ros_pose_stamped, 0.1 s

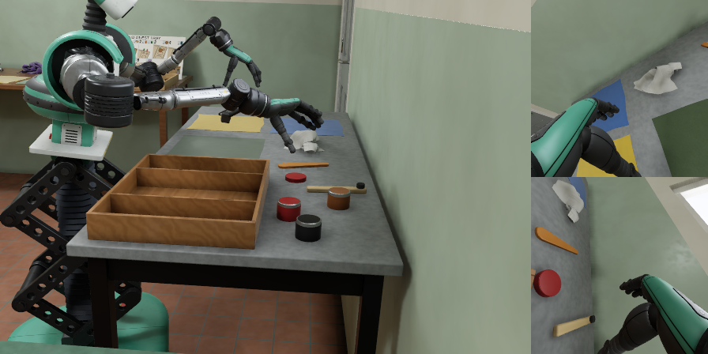R 597 -277 987, 64 -22 -74, 64 68 35, 96, tips 15 -12 123, 21 106 124, 4 106 125, -13 107 122, -28 104 102. L 508 312 1035, 0 0 -100, -100 0 0, 96, tips 15 12 123, 21 -106 124, 4 -106 125, -12 -107 122, -28 -104 102. Base. Camera 266 -1597 1325, 17 93 -32, 99 -17 3
right_pose: {position: {x: 0.5970, y: -0.2770, z: 0.9868}, orientation: {x: 0.396, y: 0.844, z: 0.037, w: 0.360}}
right_gripper: {position: 0.0960}
right_thumb: {thumb_x: 0.0150, thumb_y: -0.0121, thumb_z: 0.1231}
right_index: {index_x: 0.0211, index_y: 0.1057, index_z: 0.1242}
right_middle: {middle_x: 0.0040, middle_y: 0.1063, middle_z: 0.1253}
right_ring: {ring_x: -0.0125, ring_y: 0.1067, ring_z: 0.1216}
right_little: {little_x: -0.0282, little_y: 0.1044, little_z: 0.1022}
left_pose: {position: {x: 0.5082, y: 0.3120, z: 1.0345}, orientation: {x: 0.707, y: -0.707, z: 0.000, w: 0.000}}
left_gripper: {position: 0.0960}
left_thumb: {thumb_x: 0.0151, thumb_y: 0.0120, thumb_z: 0.1231}
left_index: {index_x: 0.0211, index_y: -0.1057, index_z: 0.1242}
left_middle: {middle_x: 0.0040, middle_y: -0.1062, middle_z: 0.1253}
left_ring: {ring_x: -0.0125, ring_y: -0.1069, ring_z: 0.1215}
left_little: {little_x: -0.0281, little_y: -0.1044, little_z: 0.1022}
base: {forward: 0.0000, left: 0.0000, turn_left: 0.000}

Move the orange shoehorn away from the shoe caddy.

right_pose: {position: {x: 0.5987, y: -0.2783, z: 0.9865}, orientation: {x: 0.392, y: 0.846, z: 0.039, w: 0.359}}
right_thumb: {thumb_x: 0.0150, thumb_y: -0.0081, thumb_z: 0.1241}
right_index: {index_x: 0.0211, index_y: 0.1017, index_z: 0.1252}
right_middle: {middle_x: 0.0040, middle_y: 0.1023, middle_z: 0.1253}
right_ring: {ring_x: -0.0125, ring_y: 0.1027, ring_z: 0.1216}
right_little: {little_x: -0.0282, little_y: 0.1014, little_z: 0.1042}
left_pose: {position: {x: 0.5104, y: 0.3042, z: 1.0332}, orientation: {x: 0.698, y: -0.716, z: 0.000, w: 0.000}}
left_thumb: {thumb_x: 0.0151, thumb_y: 0.0080, thumb_z: 0.1241}
left_index: {index_x: 0.0211, index_y: -0.1017, index_z: 0.1252}
left_middle: {middle_x: 0.0040, middle_y: -0.1022, middle_z: 0.1253}
left_ring: {ring_x: -0.0125, ring_y: -0.1019, ring_z: 0.1215}
left_little: {little_x: -0.0281, little_y: -0.1014, little_z: 0.1042}
